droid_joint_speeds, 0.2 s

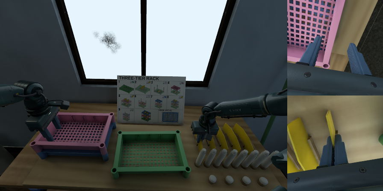R joints 80 66 -123 82 -87 48 -140, 408 -460 61, 0 1 -100, 40 92 0, 2. L joints 98 21 -124 64 -68 66 -77, 581 175 215, 0 0 -100, -92 39 0, 50. Torso joints 490. Base. Head -22 37. Camera 110 -32 673, 75 -29 -60, -37 -93 0

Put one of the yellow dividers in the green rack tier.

[0.10, 0.08, 0.02, 0.11, -0.05, 0.10, 0.03, 1.00, 0.00, 0.01, 0.00, 0.01, 0.00, 0.00, 0.00, 0.54, 0.000, 0.000, 0.000, 0.00, 0.00, 0.00]
